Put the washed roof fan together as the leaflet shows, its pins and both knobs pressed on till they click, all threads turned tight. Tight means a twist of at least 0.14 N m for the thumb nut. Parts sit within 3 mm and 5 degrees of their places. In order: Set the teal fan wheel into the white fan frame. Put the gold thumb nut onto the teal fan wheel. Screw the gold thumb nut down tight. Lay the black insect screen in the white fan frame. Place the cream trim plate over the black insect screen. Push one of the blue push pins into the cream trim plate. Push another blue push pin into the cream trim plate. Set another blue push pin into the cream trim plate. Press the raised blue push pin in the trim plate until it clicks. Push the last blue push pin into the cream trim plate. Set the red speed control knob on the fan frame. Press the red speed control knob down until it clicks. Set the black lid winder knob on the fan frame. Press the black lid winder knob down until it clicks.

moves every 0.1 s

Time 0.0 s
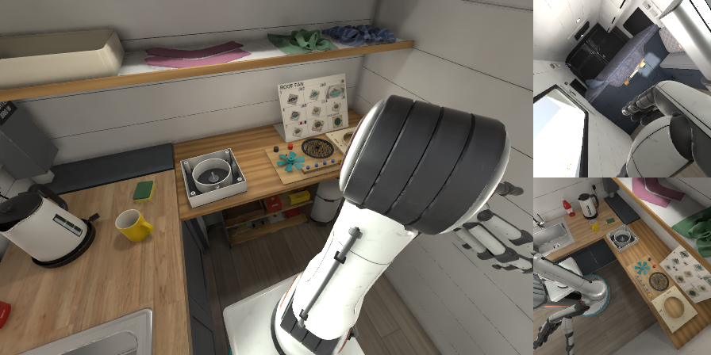C547 R628591306593517467466507406136t521485675i530648677m506649678r482650673l460647646e530533284

hold
Ri499500500m500498500
Ri497500500m500473498r500485502l500497502
Ri494500500m501437479r501441491l502469509
Ri493500499m502422446r502416458l509424494
Rm503443439r503428424l511413455
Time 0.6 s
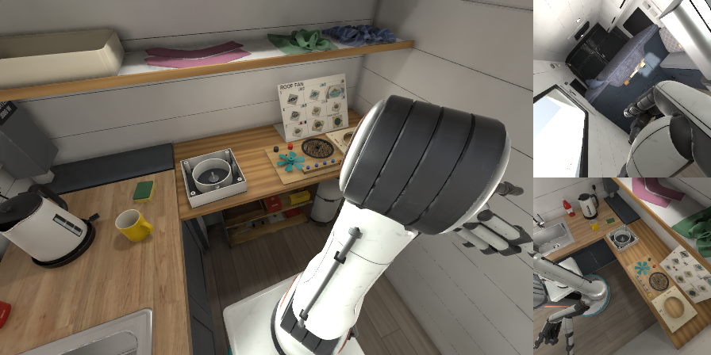C547 R628591306593517467466507406104t521484675i523646677m507574641r484574648l466590651e530533284

Rm502476455r501466433l506444432
Rm501495482r501493464l502483451
Rm500498491r501500491l501500480
Ri499501500m500500494r501501497l501501493
R495501506499499505500t500506501i499496500l501501494
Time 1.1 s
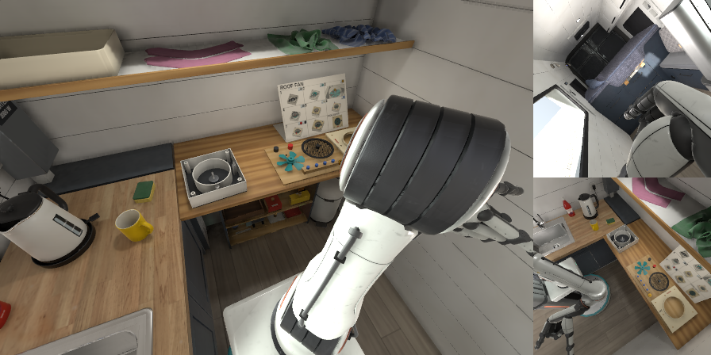C547 R628591307593517467466507406097t521484675i521644678m508562607r486557594l470554587e530533284

R488502515497497512500t500511501i500490500
R480504525494495520500t500513501i500488500l500501499
R476505532492493528500t500513500i500489500
R476506535491491533500t500512500i500488500
R478505534491489534500t500513500i500488500
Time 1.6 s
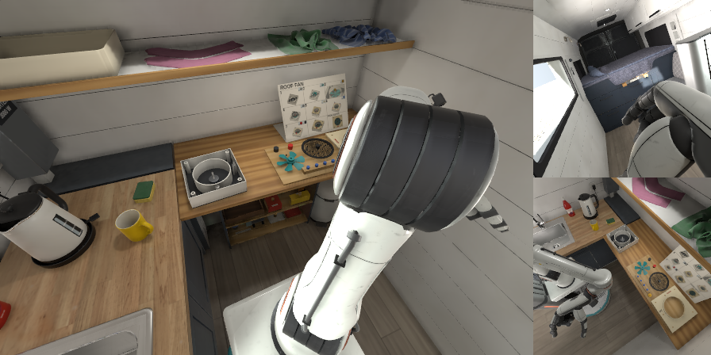C547 R616596322580554473481481404068t522504676i521624678m509562606r486558594l469555585e528532284

R480506532491487535500t500513500i500489500
R482506530492486535500t500512500i500488500
R484506529493484534500t500511500i500488500
R486506528494483533500t500510500i500488500
R486506527494482533500t500510500i500488500
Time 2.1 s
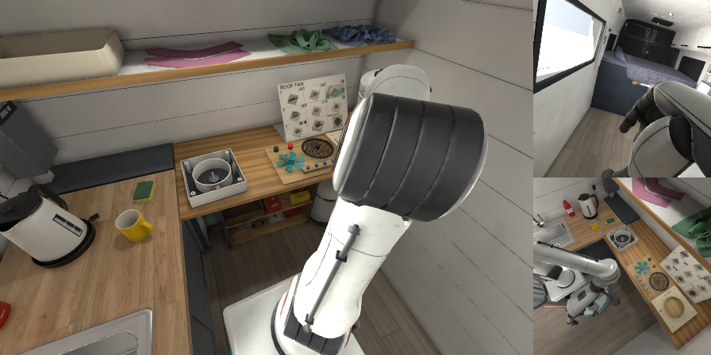C547 R605601338539590479525468409041t522522677i522606678m509562606r486558594l469556585e528533287

R487507525495481532500t500509500i500489500
R488508525497480531500t500510500i500494500
R488508525498478531500t500510500i500496500
R487508525498477530500t500505499i500492498m500500499r500500499l501500499
R487509525499476529500t501518496i502477494m500500496r500500496l501501497
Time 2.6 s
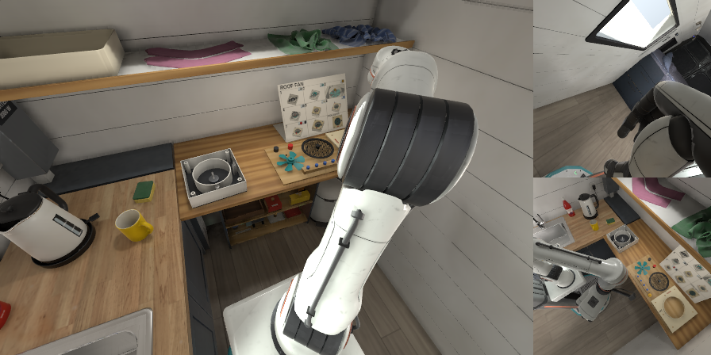C547 R597606350496597478567486427023t522535676i522597678m509562606r486558594l470556585e531534292

R487510526500475529500t500502500i499500500m500499500r500499500l501500500
R487511526502474528500t501511498i501492498m500500499r500500499l500500499
R487511525503474527500t499493502i498513503m500500502r500500502l500499502
R486511525504473525500l500500501
R485511526506472524500
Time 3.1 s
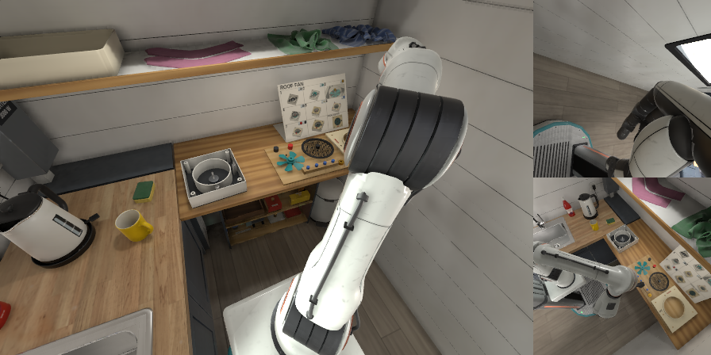C547 R586612365459584465591532472019t521538676i522595678m509562605r486557593l470555584e536537299

R484511527507471523500r500500501
R483511527508471522500i500501500
R482512527510470521500
R481511526511470519500
R480510526513469518500
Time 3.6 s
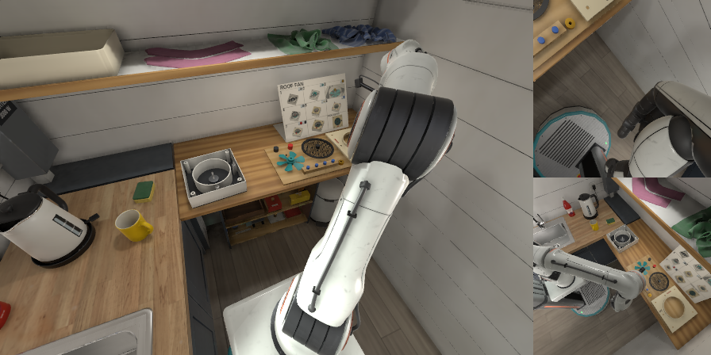C547 R576617379453572449571565527021t521536676i522596678m509562605r486557594l470556585e539540306

R479510526514470516500
R479510527515469515500
R478510527517469513500
R477510527518470511500
R475509526519470509500
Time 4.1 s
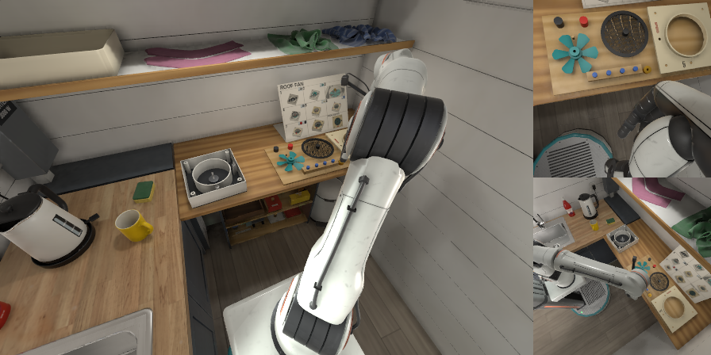C547 R565623393468576444522564574021t521536676i522596678m509562605r486557594l470556585e540542310

R475509526520470507500
R473510527522470506500
R474511526523471504500
R473511526525471501500
R471512527526472498500
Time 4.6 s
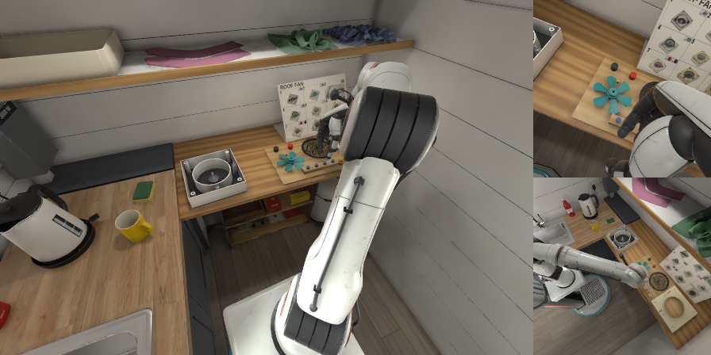C547 R552630410491593466468530590021t521536676i522596678m509562605r486557594l470556585e537541309

R470514529526474496500
R468516530526475494500
R466520533526475491500
R463524536527476488500
R463527536525479487500
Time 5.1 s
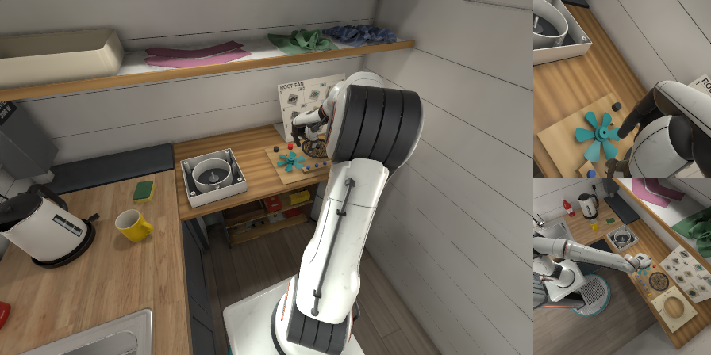C547 R535641430513599511430501572021t521536676i522596678m509562605r486557594l470556585e532540309

R465530535522483487500
R473529528517488489500
R482525518512492492500
R492515508507496496500
R498506502
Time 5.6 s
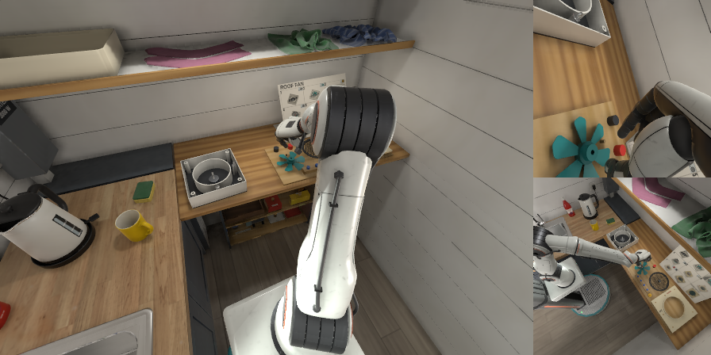C547 R525653443524591535419499559021t521536676i522596678m509562605r486557594l470556585e528543315

hold
hold
hold
R500499499501500500500
R500502498t500502500i499498500
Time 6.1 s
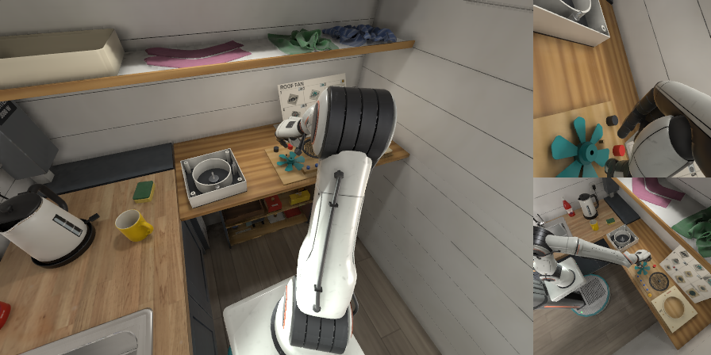C547 R525653443523590536419498559021t521536676i522596678m509562605r486557594l470556585e528543315

R502512498t500506499i500495499r500500499l501500499
R504522498t502519496i502483496m500500496r500500496l501500497
R505525498t501504499i501495499m500501500r500500499l501500500
R503523498t501513497i502487497m500500498r500500498l500500498
R501520498t499490503i498509503m500500503r500500502l500500502
